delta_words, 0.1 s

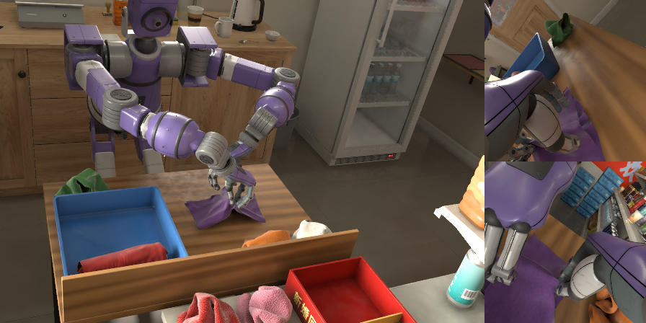R 119 857 1188, 2 100 1, 92 -2 38, 0, tips 14 35 125, 19 49 125, 4 50 126, -13 47 122. L 82 862 1279, 8 98 -19, 92 0 38, 50, tips 15 -14 124, 21 -79 125, 4 -79 126, -12 -79 122. Base. Camera 927, 8 52 85, 99 -16 0

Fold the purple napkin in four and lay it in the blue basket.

R up 8t504523492i500488495m501493497r500500500 L left 1 up 6 near 1 open 1t500500500m500500500 B500500500
